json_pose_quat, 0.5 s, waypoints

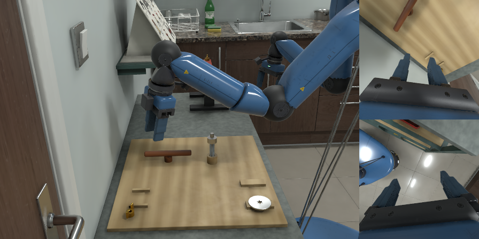R 307 -412 851, 15 1 -99, 72 -69 11, 94. L 633 324 969, 21 -2 -98, -65 74 -16, 42. Base. Camera 364 1203 1408, 20 -89 -40, -98 -20 -4
{"right": {"position": [0.307, -0.412, 0.851], "rotation": [0.026, 0.916, 0.394, 0.073], "gripper": 0.094}, "left": {"position": [0.633, 0.324, 0.969], "rotation": [0.094, -0.357, 0.928, -0.050], "gripper": 0.042}, "base": [0.000, 0.000, 0.000]}

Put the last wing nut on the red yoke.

{"left": {"position": [0.651, 0.447, 0.969], "rotation": [0.029, -0.610, 0.792, -0.022]}}
